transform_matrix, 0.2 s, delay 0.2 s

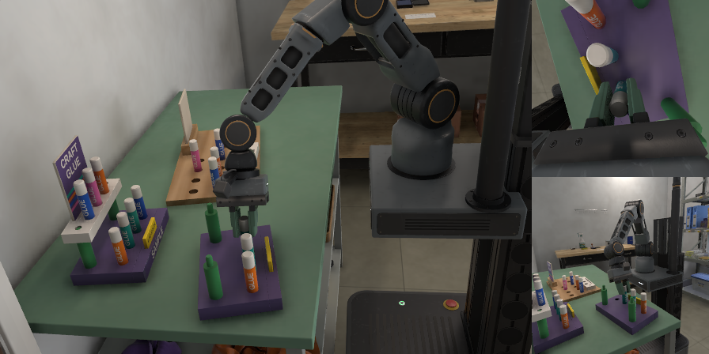R 423 338 89, -3 39 -92, 100 6 -1, 20. Base. Camera 197 1151 678, 18 -85 -49, -98 -15 -10
matrix: -0.056 0.998 -0.031 0.423 0.918 0.064 0.391 0.338 0.393 -0.007 -0.920 0.089; gripper: 0.020
base: 0.000 0.000 0.000

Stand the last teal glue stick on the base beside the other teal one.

matrix: -0.053 0.998 -0.031 0.423 0.918 0.061 0.392 0.338 0.393 -0.008 -0.920 0.084; gripper: 0.017
